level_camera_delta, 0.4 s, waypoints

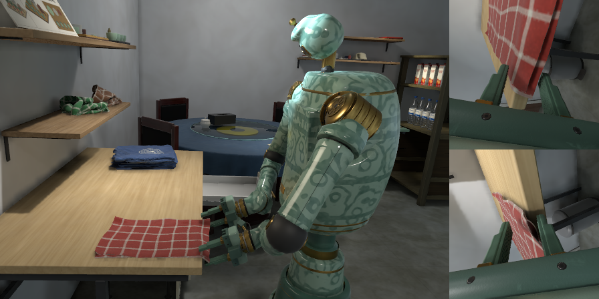R -39 583 1151, -93 37 -3, 37 93 0, 36. L -30 601 948, -93 37 -3, 37 93 2, 44. Base. Camera 1397, 1 26 97, 100 -5 0

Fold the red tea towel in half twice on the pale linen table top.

R502500500500500499491 L504490500500500500485 B500500500
